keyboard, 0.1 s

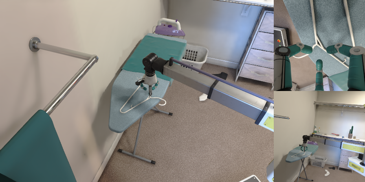R 66 969 968, 0 100 0, -5 0 100, 38, tips 0 -27 132, 23 14 132, -23 13 133. Camera 1906, -1 71 71, 100 2 0

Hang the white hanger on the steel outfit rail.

> d1 x5 thumb 0 3 -1 index -4 -2 -2 middle 4 -2 -2
